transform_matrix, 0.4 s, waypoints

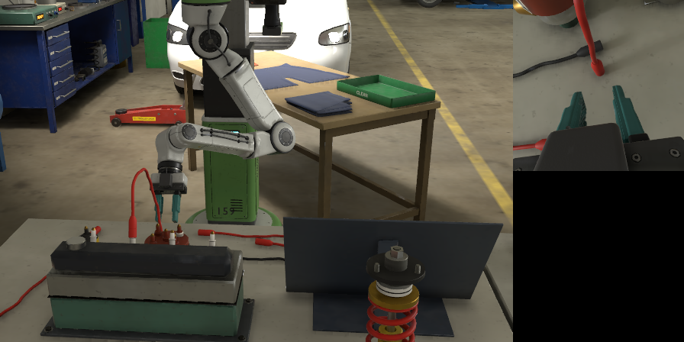R 605 -85 836, 63 3 -78, 0 -100 -4, 36. Base. Camera 2138 318 1578, -93 -9 -36, -9 100 -1
matrix: 0.780 0.001 0.626 0.605 -0.024 -0.999 0.031 -0.085 0.625 -0.039 -0.779 0.836; gripper: 0.036
base: 0.000 0.000 0.000

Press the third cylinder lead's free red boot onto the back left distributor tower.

matrix: 0.780 -0.002 0.626 0.617 -0.025 -0.999 0.029 -0.086 0.625 -0.038 -0.780 0.826
